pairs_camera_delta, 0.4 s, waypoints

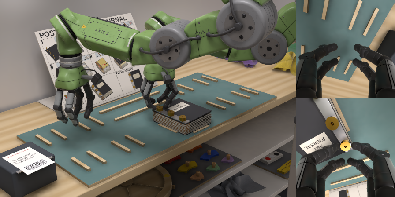R 31 15 1425, -2 88 48, -96 13 -26, 24, tips 17 -20 146, 18 20 146, -18 11 142, -18 -9 142. L -200 49 1245, 2 92 38, -48 35 -81, 32, tips 18 24 147, 18 -24 146, -18 -24 147, -18 24 146. Base. Camera 626, -2 -92 -38

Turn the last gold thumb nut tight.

R: position x=-6 y=-3 z=-4 rotation rx=-5.4 ry=-19.5 rz=-11.2 grip=+2 thumb thumb_x=+1 thumb_y=-1 thumb_z=+1 index index_x=+0 index_y=+0 index_z=+0 middle middle_x=+0 middle_y=+9 middle_z=+4 ring ring_x=+0 ring_y=-11 ring_z=+4 | L: position x=+0 y=+0 z=+0 rotation rx=+0.0 ry=-0.1 rz=+0.0 thumb thumb_x=+0 thumb_y=-1 thumb_z=+0 index index_x=+0 index_y=-1 index_z=+1 middle middle_x=+0 middle_y=+0 middle_z=+0 ring ring_x=+0 ring_y=-1 ring_z=+0 | base forward=+0 left=+0 turn_left=+0.0
